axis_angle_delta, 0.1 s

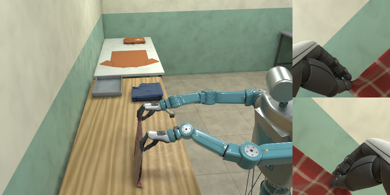R 834 -160 269, 61 0 -80, 80 -1 61, 0, tips 15 40 126, 21 53 126, 4 51 126. L 836 96 266, 60 -1 -80, -80 1 -60, 0, tips 14 -40 124, 22 -52 126, 4 -52 126. Base. Camera 890 1010 1018, -7 -88 -46, -100 9 -2

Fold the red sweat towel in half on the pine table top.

right position: -1.5 0.0 -1.4; gripper: 0.0; thumb: 0.1 1.7 -0.6; index: -0.1 -1.1 -0.4; middle: 0.0 -0.5 -0.3
left position: -1.4 0.1 -1.4; thumb: 0.2 -1.3 -0.5; index: -0.3 1.1 -0.5; middle: 0.0 0.5 -0.3
base: 0.0 0.0 0.0
